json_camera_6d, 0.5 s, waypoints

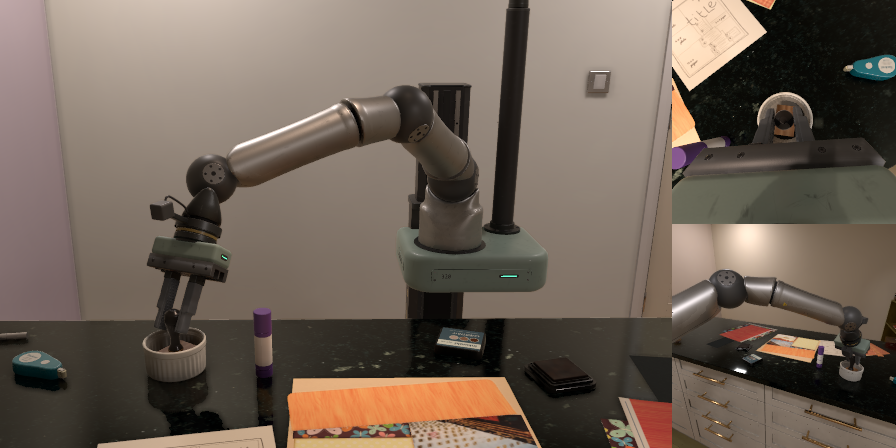R -237 144 951, -21 95 -24, -92 -11 37, 25. Camera 476, 0 -96 -28
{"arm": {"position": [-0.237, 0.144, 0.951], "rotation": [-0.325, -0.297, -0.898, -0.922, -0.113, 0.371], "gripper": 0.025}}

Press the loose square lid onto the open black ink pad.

{"arm": {"position": [-0.237, 0.144, 0.952], "rotation": [-0.323, -0.298, -0.898, -0.923, -0.113, 0.369], "gripper": 0.055}}
